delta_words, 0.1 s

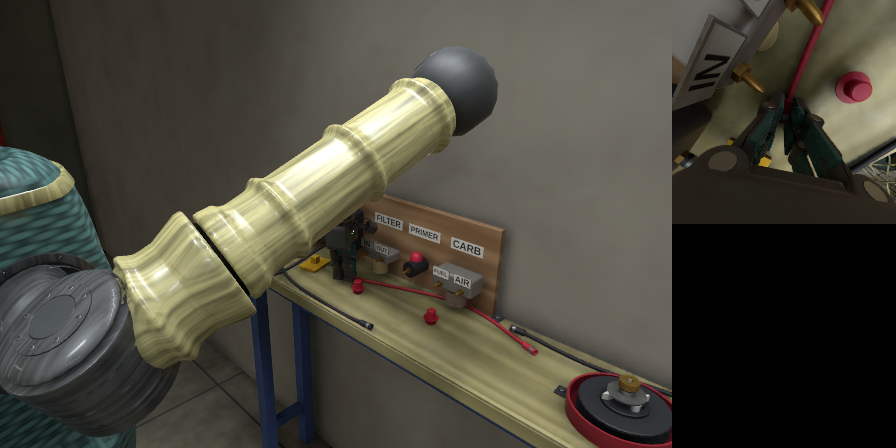R 14 545 1075, 6 99 13, -37 14 -92, 12. Camera 565, -1 36 93, 100 2 0

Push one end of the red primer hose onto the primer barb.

R left 4 tipaway 0 close 4
